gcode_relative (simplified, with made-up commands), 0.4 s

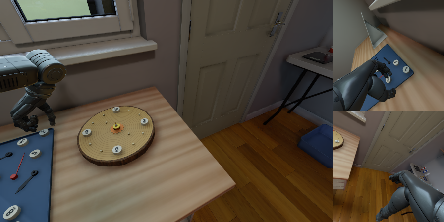R 299 -379 362, 1 0 -100, 100 0 1, 96, tips 15 -12 123, 21 106 124, 4 106 125, -13 107 122, -28 104 102. L 525 453 95, -1 -1 -100, 42 -91 0, 38, tips 15 -20 125, 24 -73 126, 6 -74 126, -9 -40 66, -21 -39 59. Base. Head 3 29. Camera 185 4 465, 76 5 -65, 5 -100 -1

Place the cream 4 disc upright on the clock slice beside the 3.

T1 G91 G1 X-0.1 Y0.8 Z0.3
T2 G91 G1 X-12.3 Y86.9 Z-27.8 A-0.1 B-0.3 C-15.7 S38.2
